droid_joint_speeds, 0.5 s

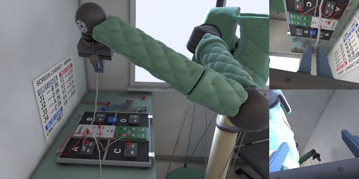R joints -44 29 -11 130 -8 77 58, 242 -188 1178, 20 47 86, 98 -15 -14, 110. L joints 110 121 -84 115 -63 100 -66, 336 734 1436, 26 -41 -87, 91 40 9, 11. Torso joints 936. Base. Camera -108 1272 1664, 44 -80 -41, -87 -48 1

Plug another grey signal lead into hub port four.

[0.00, 0.00, 0.00, 0.00, 0.00, 0.00, 0.00, 0.00, -0.03, 0.02, -0.08, -0.01, -0.03, 0.00, 0.03, 1.00, -0.001, 0.000, 0.000, 0.000]
